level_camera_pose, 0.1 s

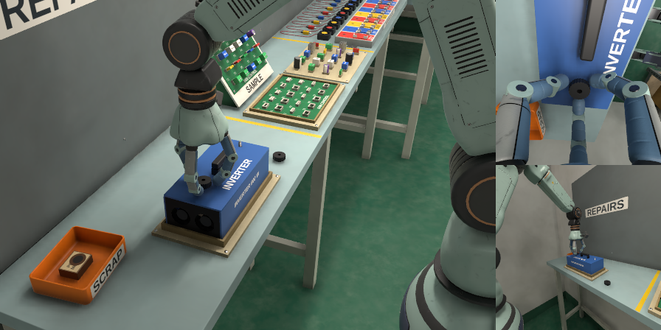R -77 515 744, 1 100 0, 71 -1 -71, 31, tips 0 -23 146, 21 13 146, -20 12 146. Base. Camera 613, 0 54 84, 100 0 0
R481629436501600500571499429031t500500500i500500500m500500500 B500500500

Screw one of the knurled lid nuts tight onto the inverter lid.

R481626436501600500571499429033t500498501i501500501m499501500
